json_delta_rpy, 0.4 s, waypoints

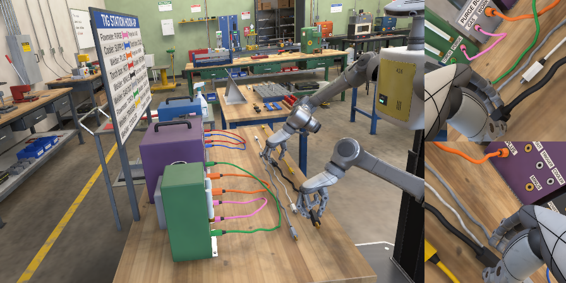R 561 -149 36, 3 -21 -98, 99 14 0, 36, tips 14 24 134, 26 76 135, 6 77 136, -11 43 72. L 549 317 48, 3 21 -98, -99 12 0, 20, tips 16 -32 134, 26 -68 135, 7 -68 135, -12 -47 60. Base. Camera 864 1138 650, -1 -93 -36, -99 5 -9

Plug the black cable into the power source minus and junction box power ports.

{"right": {"position": {"x": 2.0, "y": 1.0, "z": -15.3}, "rotation": {"roll": 0.0, "pitch": 0.1, "yaw": 0.0}, "grip": 0.21, "thumb": {"thumb_x": 1.7, "thumb_y": 9.0, "thumb_z": 0.0}, "index": {"index_x": 0.0, "index_y": -2.1, "index_z": 0.1}, "middle": {"middle_x": 0.0, "middle_y": -9.3, "middle_z": 0.0}, "ring": {"ring_x": 0.0, "ring_y": 0.0, "ring_z": 0.1}}, "left": {"position": {"x": 0.0, "y": -0.2, "z": 0.3}, "grip": 0.05, "thumb": {"thumb_x": -4.0, "thumb_y": -26.0, "thumb_z": -9.9}, "index": {"index_x": -1.9, "index_y": 12.2, "index_z": -4.1}, "middle": {"middle_x": -0.7, "middle_y": 11.6, "middle_z": -4.7}, "ring": {"ring_x": 0.5, "ring_y": 0.6, "ring_z": 0.1}}, "base": {"forward": 0.1, "left": 0.0, "turn_left": 0.0}}
